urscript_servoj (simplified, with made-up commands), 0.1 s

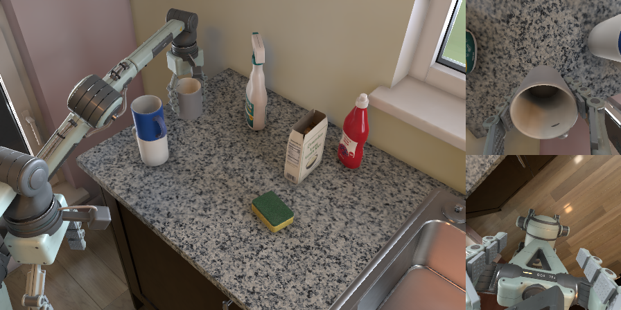R joints 155 14 -100 86 -27 102 -107, 332 29 1142, 0 0 -100, 0 -100 0, 116. L joints 138 27 110 52 32 89 61, 414 705 972, 0 0 -100, -75 -66 0, 74. Torso joints 228. Camera 615 -332 1781, -5 72 -70, 100 7 0
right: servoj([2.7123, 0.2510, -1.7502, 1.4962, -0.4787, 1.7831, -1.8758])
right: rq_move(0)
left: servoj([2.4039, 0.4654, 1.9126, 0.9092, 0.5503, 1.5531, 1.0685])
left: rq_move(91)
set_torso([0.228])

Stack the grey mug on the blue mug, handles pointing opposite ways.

right: servoj([2.7139, 0.2557, -1.7496, 1.5011, -0.4783, 1.7818, -1.8749])
left: servoj([2.4236, 0.4519, 1.8949, 0.9034, 0.5456, 1.5792, 1.0686])
left: rq_move(113)
